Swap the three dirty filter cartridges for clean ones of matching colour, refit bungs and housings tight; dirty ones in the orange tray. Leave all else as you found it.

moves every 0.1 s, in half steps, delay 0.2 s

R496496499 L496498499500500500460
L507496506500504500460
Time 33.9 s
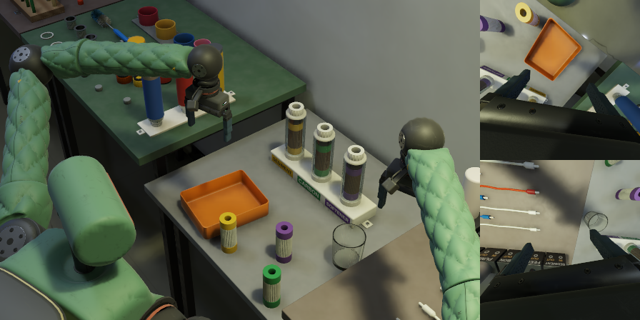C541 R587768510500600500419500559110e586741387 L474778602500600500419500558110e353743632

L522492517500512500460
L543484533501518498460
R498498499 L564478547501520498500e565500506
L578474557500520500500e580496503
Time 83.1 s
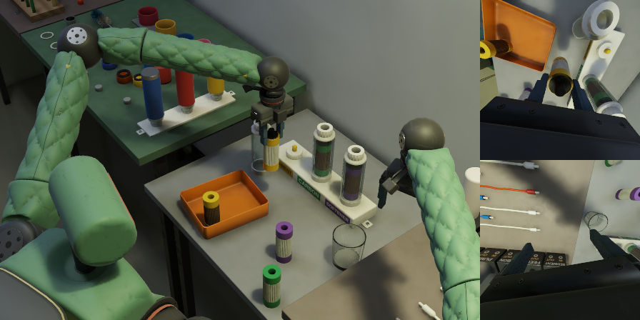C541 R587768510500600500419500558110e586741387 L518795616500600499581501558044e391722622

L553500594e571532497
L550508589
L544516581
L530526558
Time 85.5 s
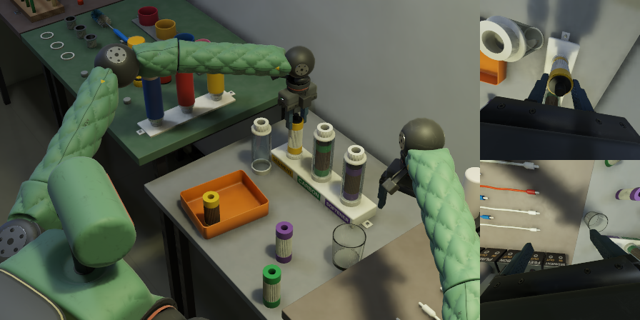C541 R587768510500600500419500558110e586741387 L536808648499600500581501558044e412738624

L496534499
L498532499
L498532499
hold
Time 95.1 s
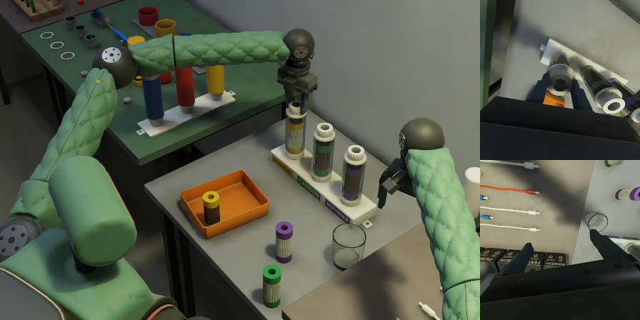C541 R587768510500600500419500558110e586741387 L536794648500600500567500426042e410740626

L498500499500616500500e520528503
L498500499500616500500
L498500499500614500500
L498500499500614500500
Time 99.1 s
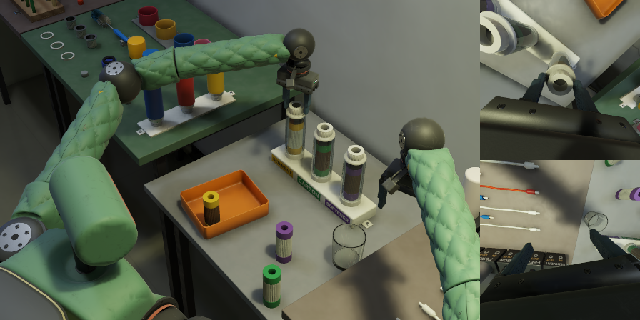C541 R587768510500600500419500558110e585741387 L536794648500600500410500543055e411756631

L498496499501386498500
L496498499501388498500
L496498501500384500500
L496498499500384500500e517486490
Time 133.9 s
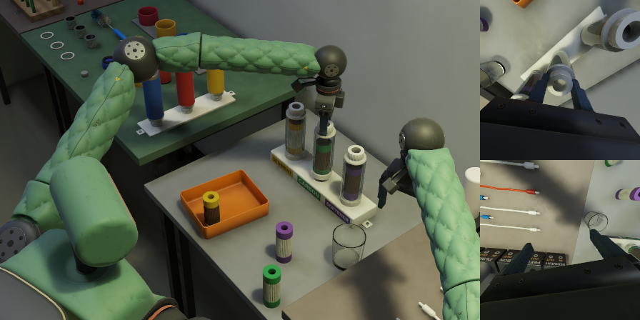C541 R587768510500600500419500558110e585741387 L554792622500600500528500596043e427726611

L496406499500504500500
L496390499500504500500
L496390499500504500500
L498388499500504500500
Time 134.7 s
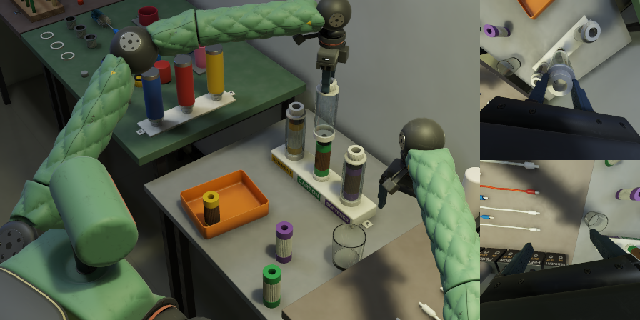C541 R587768510500600500419500558110e585741387 L554754622500600500534500594043e428714603

L426534467500504500500
L430566468500504500500
L443586472
L460602479498504499500e479530531
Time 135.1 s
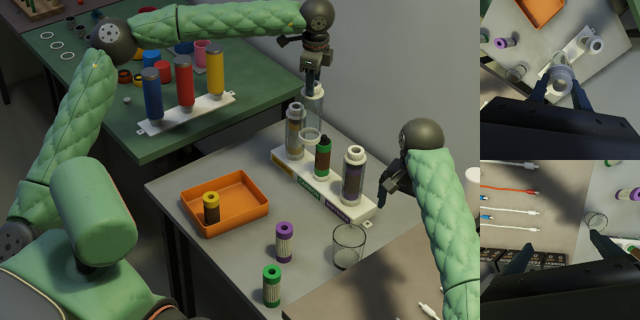C541 R587768510500600500419500558110e585741387 L541757616500600500536500593043e416710606

L473604486498504499500
L480608488500504500500
L485606494500504500500
L491600495500504500500
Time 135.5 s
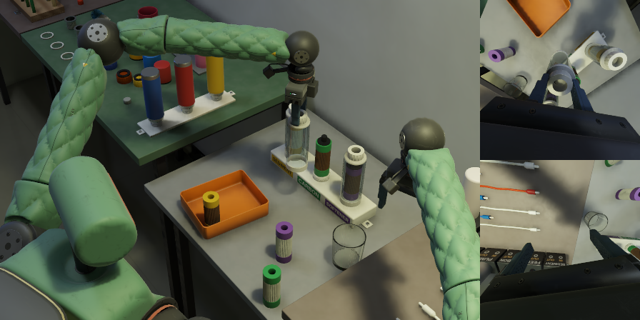C541 R587768510500600500419500558110e585741387 L534779612500600500539500592043e407714613

L492592498500504500500
L494572498500504500500
L496552499
L499526498500502500500
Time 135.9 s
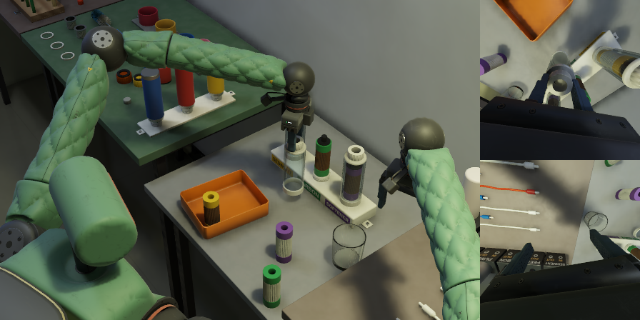C541 R587768510500600500419500558110e586741387 L533800611500600500541500591043e407722618

L497514497
L496504499
hold
hold
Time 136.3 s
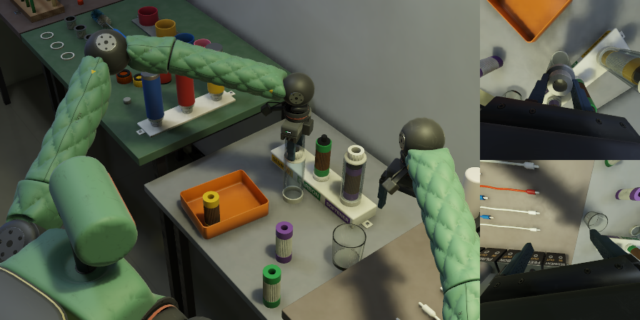C541 R587768510500600500419500558110e585741387 L533806611500600500543500590043e408725619

hold
L498498499500500500500
hold
hold
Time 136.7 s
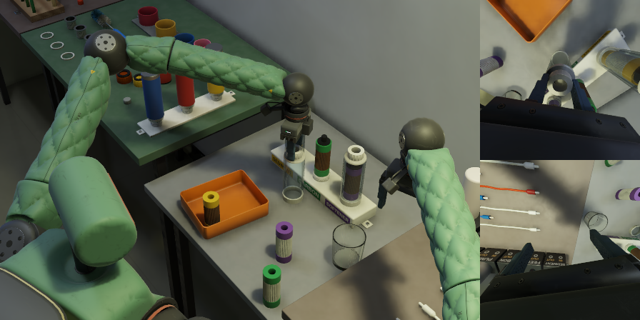C541 R587768510500600500419500558110e586741387 L533806611500600500543500590043e408725619

hold
L496496499
hold
hold
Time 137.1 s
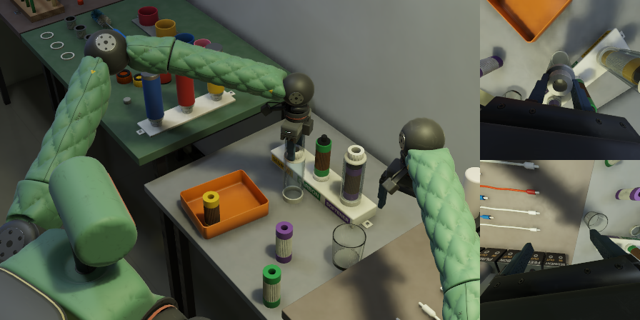C541 R587768510500600500419500558110e586741387 L533806611500600500543500590043e408725619

hold
L498496499500500500514
hold
hold
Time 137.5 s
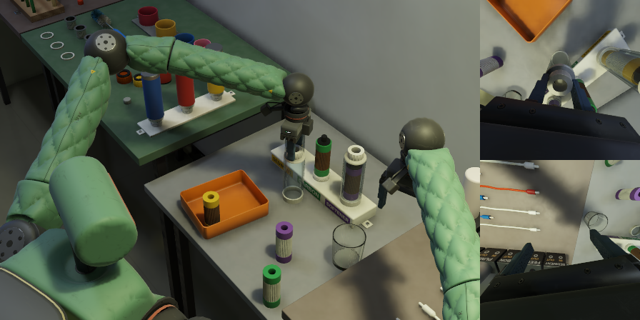C541 R587768510500600500419500558110e585741387 L533806611500600500543500590043e408725619

hold
L496494499
L496482499
L499468502
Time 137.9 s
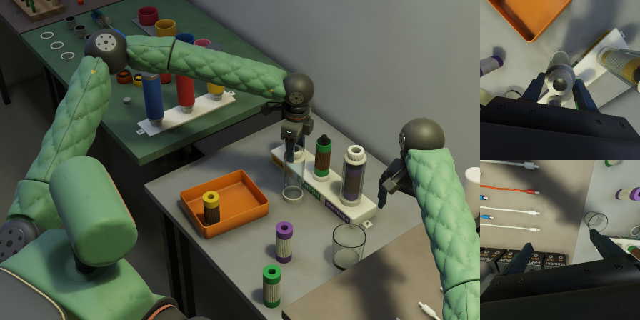C541 R587768510500600500419500558110e585741387 L533806611500600500543500590057e408725619

L507448506
L518440509500500500475
L542452520
L562476532
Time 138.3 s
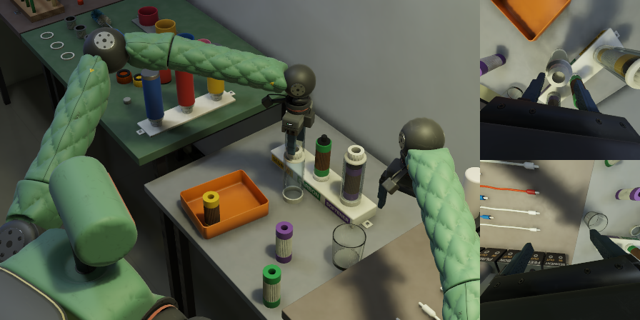C541 R587768510500600500419500558110e585741387 L534798612500600500543500590057e408723618

L574498539
L573514537
L551524527
L527530516
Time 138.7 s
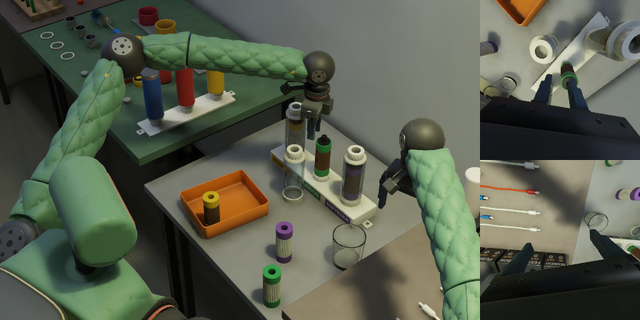C541 R587768510500600500419500558110e586741387 L548794619499600499543501591032e419725615

L509526507
L500522500
L498512499
hold
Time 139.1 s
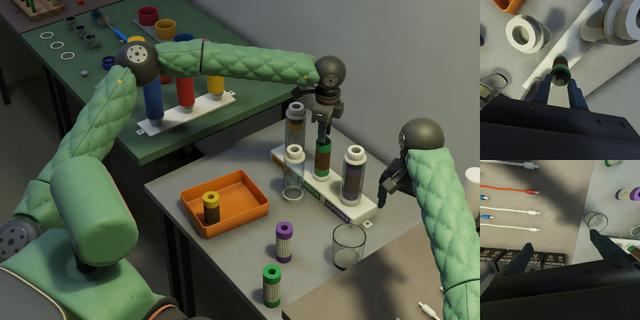C541 R587768510500600500419500558110e585741387 L554801622500600500543501591032e427731614

hold
L496496499500500500475
hold
hold
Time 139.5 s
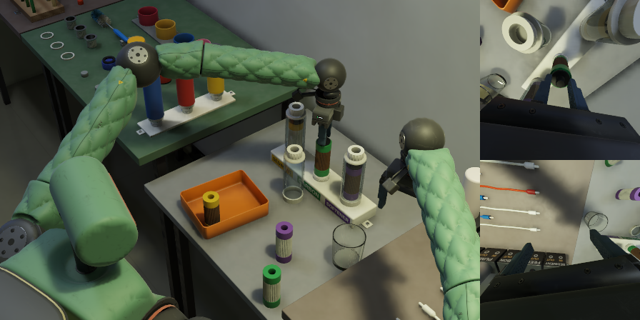C541 R587768510500600500419500558110e585741387 L554802622500600500543500590032e428731614

hold
hold
hold
hold
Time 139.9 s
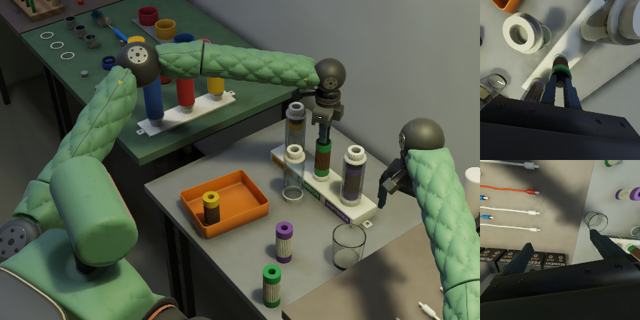C541 R587768510500600500419500558110e585741387 L554802622500600500543500590016e428731614

hold
L496496499512500493500
L496496499525500486500
L495494496533500484500
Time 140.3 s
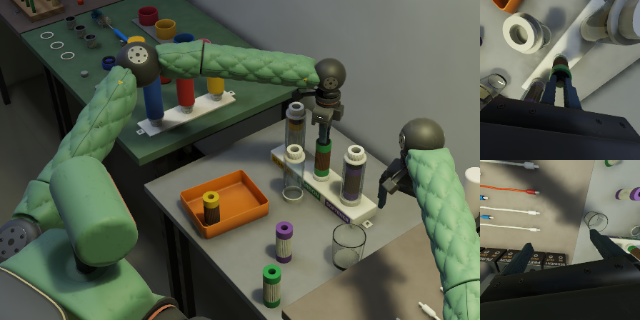C541 R587768510500600500419500558110e585741387 L554802622500600500543500590016e428731614

L495494496533500484500
L497496497528500487500
L497496497522500489500
L496494499512500495500
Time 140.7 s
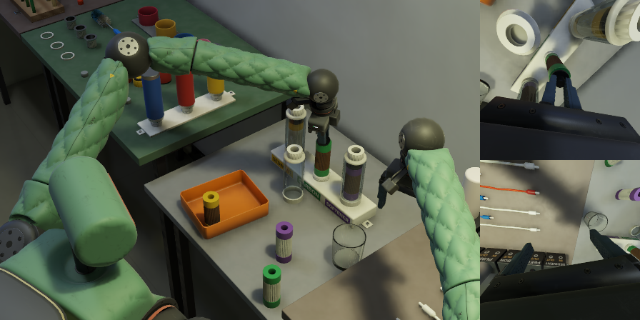C541 R587768510500600500419500558110e585741387 L554801621510597521541477588016e423723612

L496490499
L496484499495500503500
L496480499491500504500
hold
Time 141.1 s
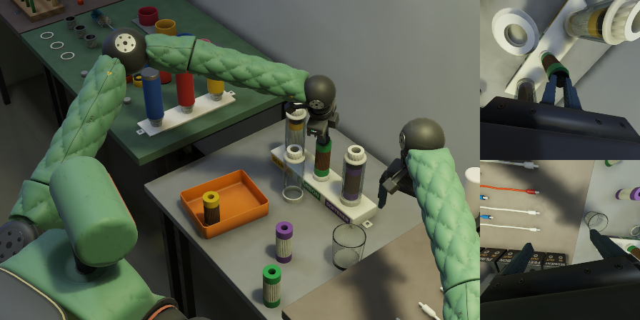C541 R587768510500600500419500558110e586741387 L554800621514594530540467585015e422719610

L498492499
L498496499
hold
hold
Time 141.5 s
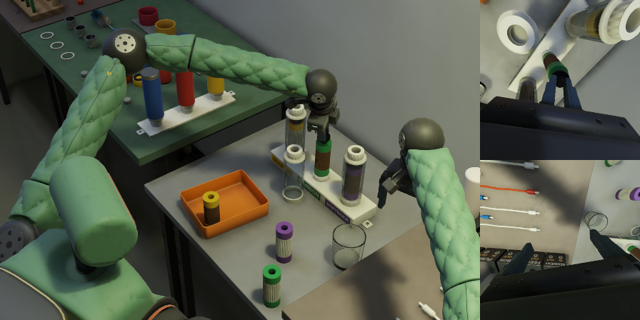C541 R587768510500600500419500558110e585741387 L554798621513596526541471587015e422719610

hold
hold
L498498501
hold
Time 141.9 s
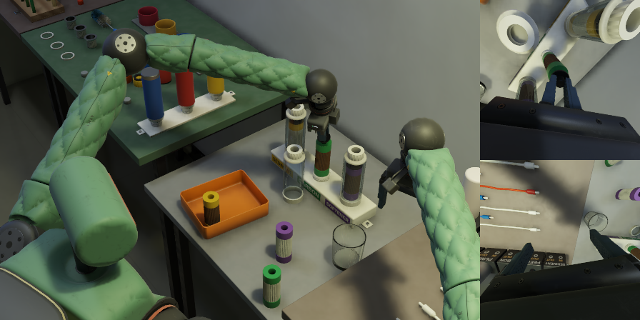C541 R587768510500600500419500558110e585741387 L554798621513596526541471587015e422719610

hold
hold
L493484488488506507500
L487472472478514513500
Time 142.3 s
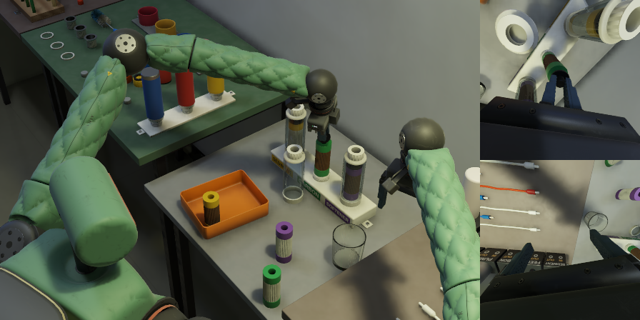C541 R587768510500600500419500558110e585741387 L554798621513596526541471587015e422720610

L474474445475518516500e511518505
L465484418477520514500e506508502
L459492399480522511500
L457498395483522510500
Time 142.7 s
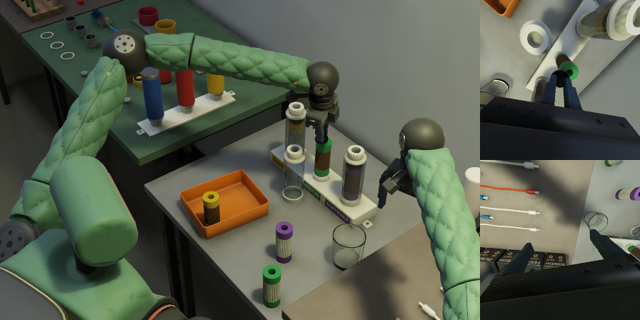C541 R587768510500600500419500558110e585741387 L551795613506599512551487585015e421721611

L457504393488522507500
L458506391493524504500
L456508390495524503500
L456510390498522501500
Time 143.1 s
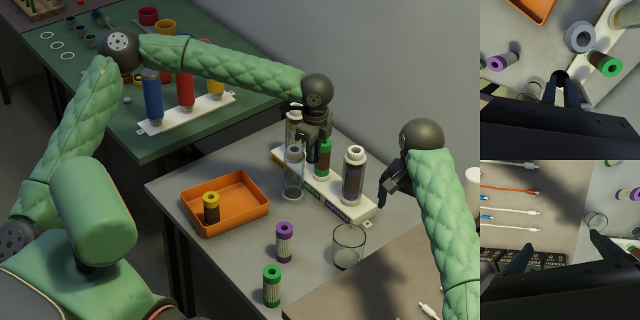C541 R587768510500600500419500558110e585741387 L543795594501600502563498578015e418720612

L456510390500522500500
L457510395500522500500
L457512395498522499500
L457514393498524499500
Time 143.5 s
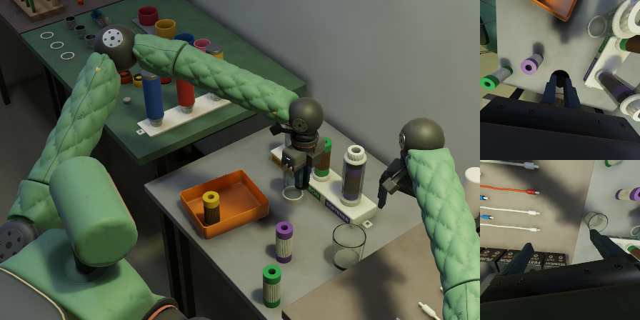C541 R587768510500600500419500558110e585741387 L534798568500600500577500564015e417717611

L459514395500524500500
L457514393500522500500
L457514393500522500500
L457514393499522502500e538492475
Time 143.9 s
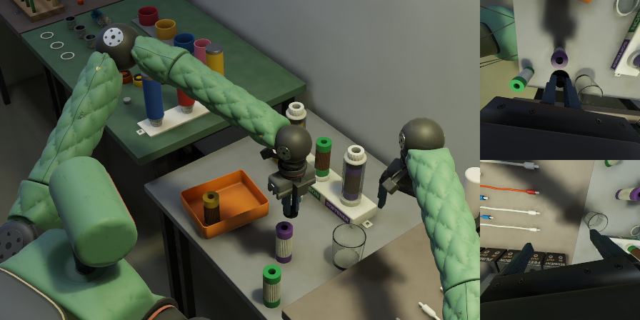C541 R587768510500600500419500558110e586741387 L525801546501600500586499550015e418715609

L458514397498522501500
L460512406498522499500
L470508427498524499500
L480506453500522500500
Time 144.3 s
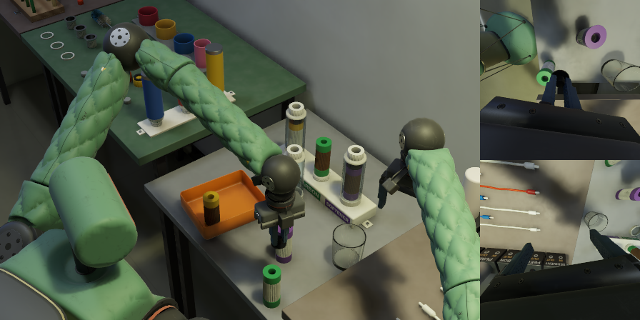C541 R587768510500600500419500558110e586741387 L517805524500600500593500536015e424712603

L488502476
L492498492500504500500
L496496499
hold
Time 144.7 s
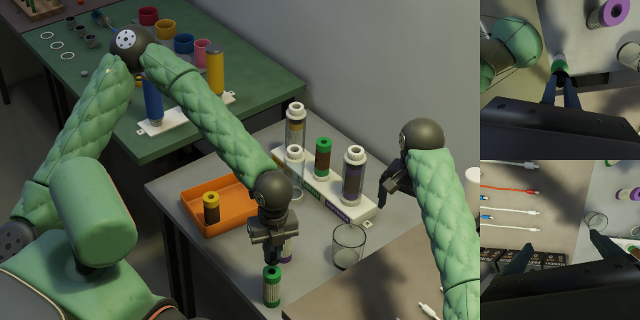C541 R587768510500600500419500558110e586741387 L513806515500600500597500524015e429712601

hold
hold
L498514499
L498528499
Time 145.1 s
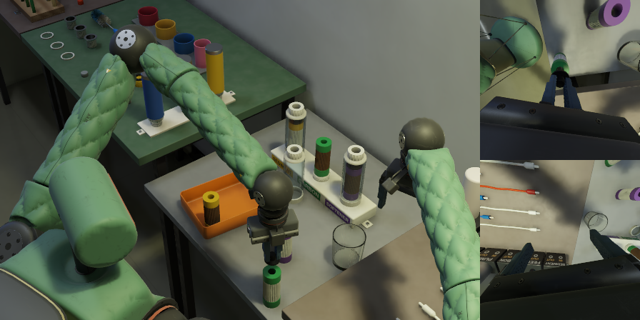C541 R587768510500600500419500558110e585741387 L513806515500600500597500524015e429712601

L498538499
L498538499
L496532501
L496524499
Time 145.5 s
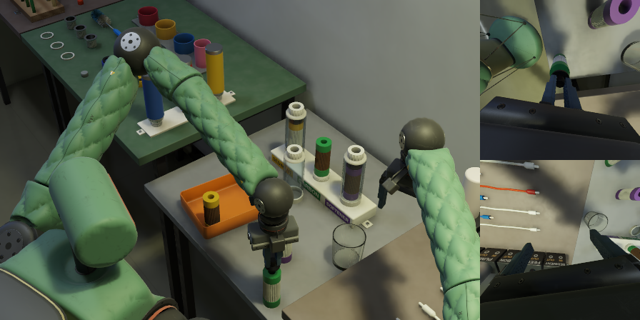C541 R587768510500600500419500558110e585741387 L513812515500600500597500524015e431714601

L496516499
L496514499
L496512499
hold
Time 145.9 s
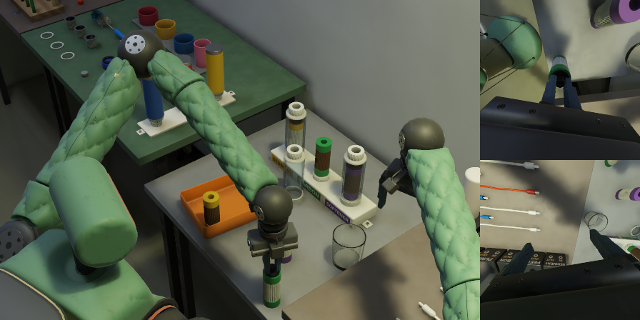C541 R587768510500600500419500558110e585741387 L513817515500600500597500524015e433716601

hold
L496506499
L496500499500500500510
L496498499
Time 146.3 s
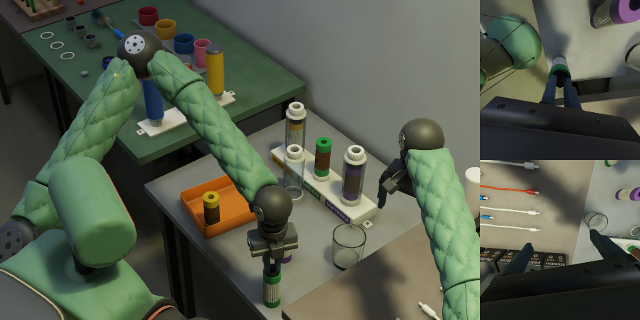C541 R587768510500600500419500558110e586741387 L513817515500600500597500524015e433716601

hold
hold
L496494499
L498478501
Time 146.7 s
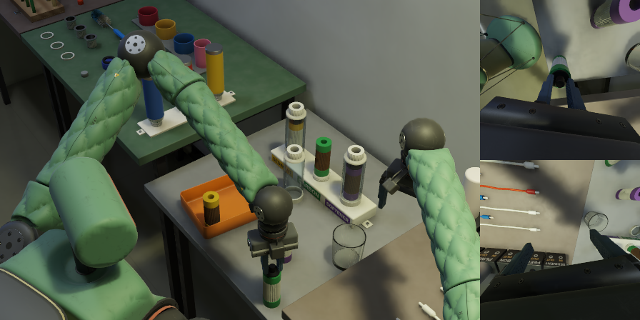C541 R587768510500600500419500558110e585741387 L513817515500600500597500524025e433716601

L499458504500500500535
L506442522
L516434548
L525440573
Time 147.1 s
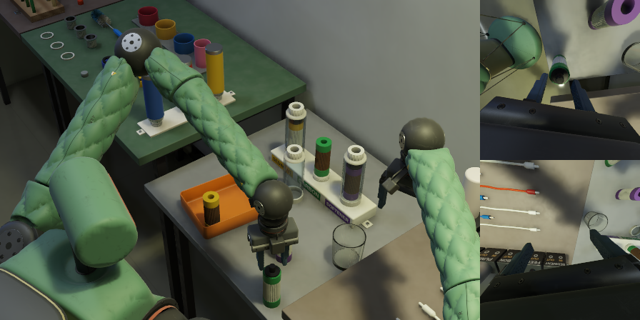C541 R587768510500600500419500558110e585741387 L513812516500600500597500524057e431714601

L531452590
L535464599
L534472601
L535476599
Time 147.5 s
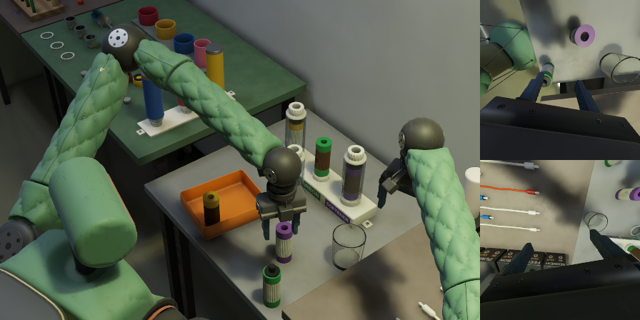C541 R587768510500600500419500558110e586741387 L519801529500600500597500524060e423714606

L536478601
L536482601
L538486604
L536486601
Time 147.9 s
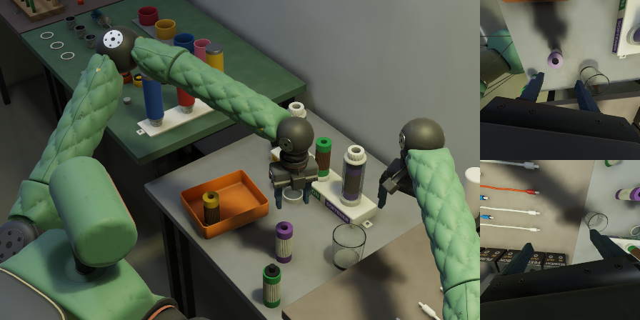C541 R587768510500600500419500558110e585741387 L528796554500600500597500524060e418718611

L536488603
L536490603
L536492601
L538494602e526528505
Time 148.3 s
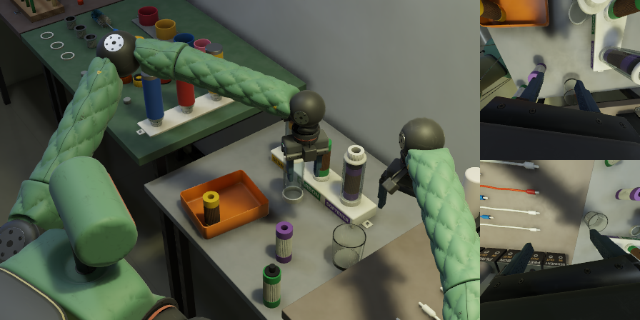C541 R587768510500600500419500558110e585741387 L536794576500600500597500524060e416724615

L536496601e531528502
L538498604e535534501
L536506603e539538501
L534516601
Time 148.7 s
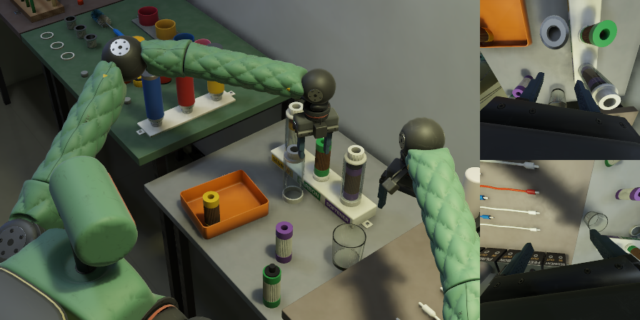C541 R587768510500600500419500558110e585741387 L545793598500600500597500524060e419728617

L534526595
L525546567
L514556539
L504552516
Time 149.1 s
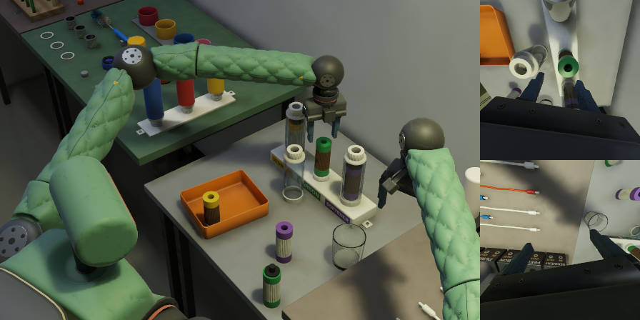C541 R587768510500600500419500558110e585741387 L553798619500600500597500524060e425736618

L499536504
L496516499
hold
hold
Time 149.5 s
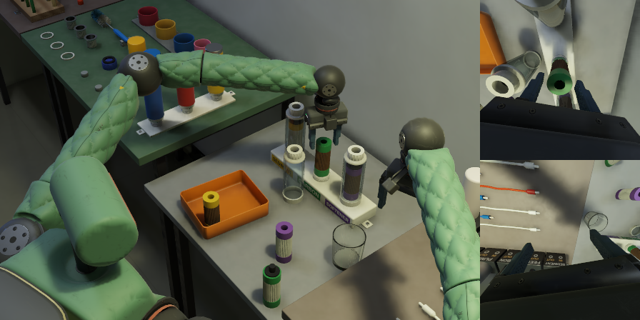C541 R587768510500600500419500558110e585741387 L554808622500600500597500524060e427742619

L499498498500500500471
hold
hold
hold
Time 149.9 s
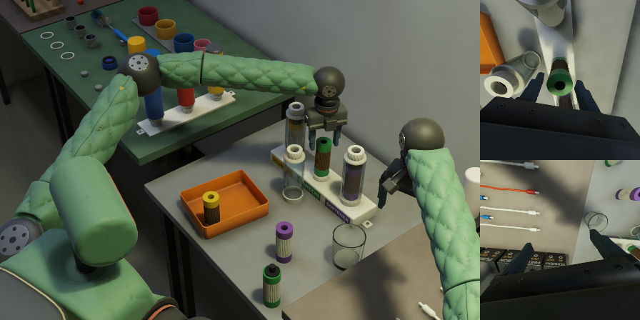C541 R587768510500600500419500558110e585741387 L555808622500600500597500524052e427742619

hold
hold
hold
hold
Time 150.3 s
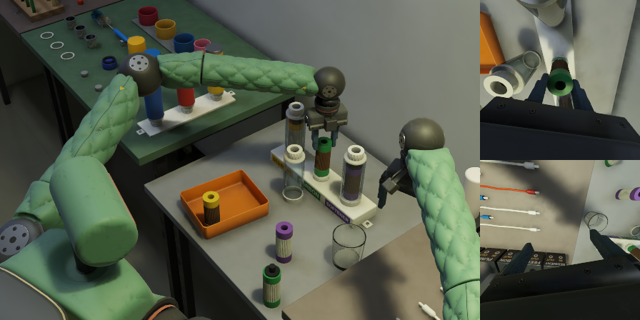C541 R587768510500600500419500558110e585741387 L555808622500600500597500524044e427742619

L496484501
L496472501
L496458499
L496440499
